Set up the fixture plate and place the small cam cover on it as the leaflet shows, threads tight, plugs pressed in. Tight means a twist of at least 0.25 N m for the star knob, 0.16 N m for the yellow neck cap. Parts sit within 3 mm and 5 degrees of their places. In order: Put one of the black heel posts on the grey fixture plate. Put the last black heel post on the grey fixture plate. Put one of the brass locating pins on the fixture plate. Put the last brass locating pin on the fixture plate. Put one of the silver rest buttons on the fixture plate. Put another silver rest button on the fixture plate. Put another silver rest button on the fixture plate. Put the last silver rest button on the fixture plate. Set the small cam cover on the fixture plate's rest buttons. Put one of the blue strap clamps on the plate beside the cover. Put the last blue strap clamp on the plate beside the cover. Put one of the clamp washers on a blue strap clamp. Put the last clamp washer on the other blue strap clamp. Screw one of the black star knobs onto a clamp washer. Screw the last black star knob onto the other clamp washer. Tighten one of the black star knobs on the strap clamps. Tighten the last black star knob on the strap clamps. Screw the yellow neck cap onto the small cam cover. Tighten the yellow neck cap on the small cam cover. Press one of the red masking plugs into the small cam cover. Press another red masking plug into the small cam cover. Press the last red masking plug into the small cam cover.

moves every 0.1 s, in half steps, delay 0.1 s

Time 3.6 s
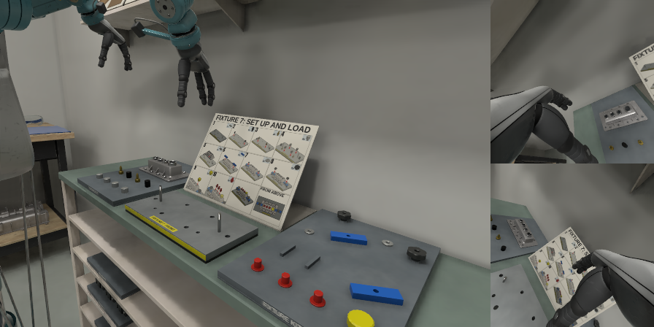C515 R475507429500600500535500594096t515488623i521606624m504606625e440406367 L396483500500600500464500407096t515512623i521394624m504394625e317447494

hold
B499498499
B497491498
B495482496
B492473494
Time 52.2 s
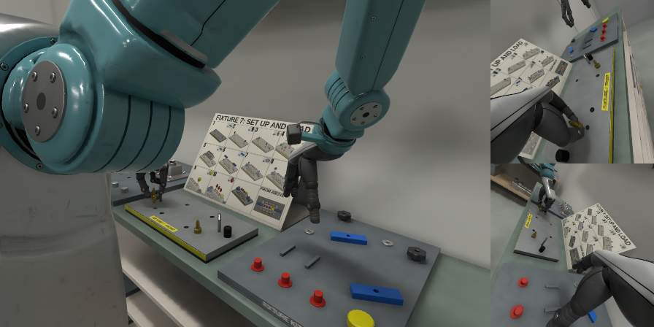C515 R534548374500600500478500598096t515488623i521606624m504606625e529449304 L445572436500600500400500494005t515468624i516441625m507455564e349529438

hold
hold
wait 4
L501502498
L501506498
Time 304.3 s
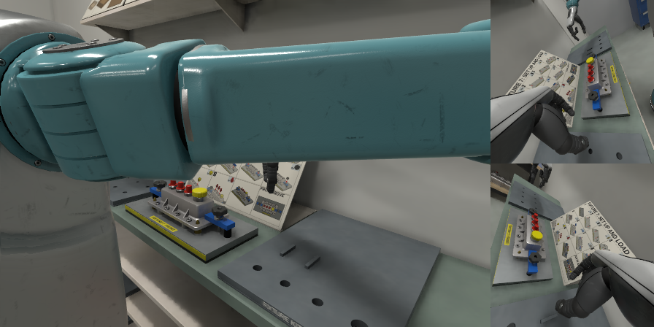C515 R520543389499600500495500600029t515516624i515577625m507544574e553497299 L421544466500600500401500512029t515484624i515422625m507456574e337492436

done
